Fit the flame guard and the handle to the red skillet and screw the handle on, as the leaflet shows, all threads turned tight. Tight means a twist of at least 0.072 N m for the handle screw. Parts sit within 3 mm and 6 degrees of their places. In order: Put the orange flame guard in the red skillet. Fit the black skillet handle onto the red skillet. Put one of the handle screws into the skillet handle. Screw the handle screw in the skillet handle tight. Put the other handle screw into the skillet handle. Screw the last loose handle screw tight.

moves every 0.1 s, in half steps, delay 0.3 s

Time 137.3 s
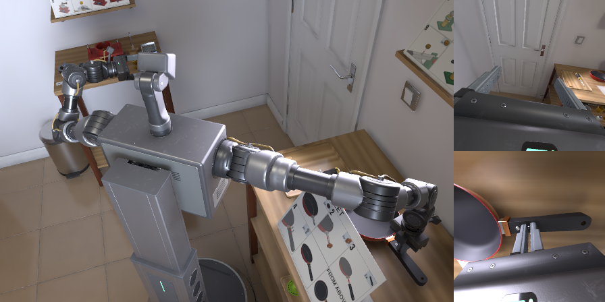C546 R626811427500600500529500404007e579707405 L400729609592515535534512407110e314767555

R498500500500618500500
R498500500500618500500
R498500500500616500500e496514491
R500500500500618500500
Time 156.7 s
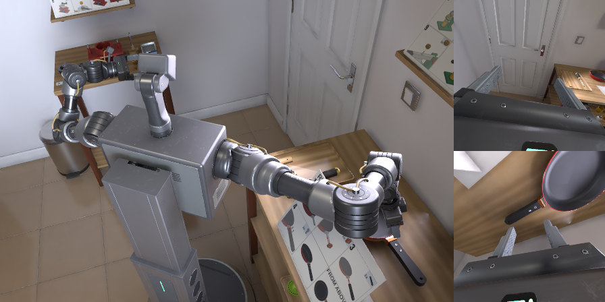C546 R613778429531595494503506600059e560692386 L400729609592515535534512407110e314767555

hold
hold
hold
hold
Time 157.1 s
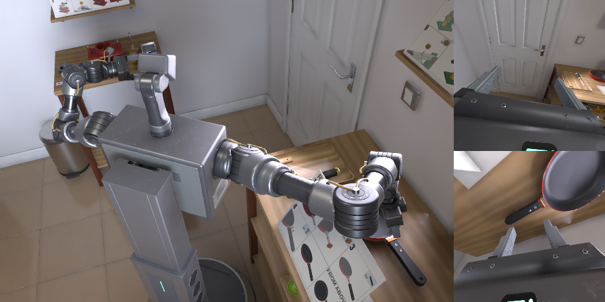C546 R613778429531595494503506600059e560692386 L400729609592515535534512407110e314767555

hold
hold
hold
hold
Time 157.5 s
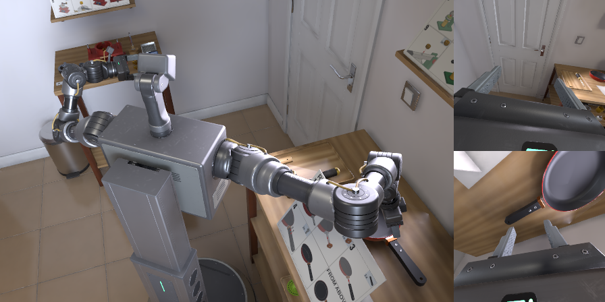C546 R613778429531595494503506600059e560692386 L400729609592515535534512407110e314767555

done
